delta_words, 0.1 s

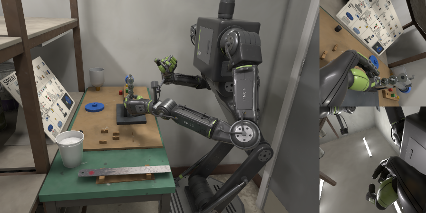R 6 228 1074, -58 -70 -41, 65 -10 -75, 5, tips 18 33 106, 18 62 108, 7 44 74, -10 40 66, -21 39 59. L -107 384 975, -26 3 97, 93 -28 26, 0, tips 15 -39 125, 24 -53 125, 6 -54 125, -10 -42 59, -22 -41 53. Base. Camera 534, 2 40 92, 100 -4 0

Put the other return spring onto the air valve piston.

R right 0 tipaway 0t501500500i500500500m500500500l500500500 L away 1 tipaway 0t499495498i499501499m500504498r500500500l501500500 B500500500
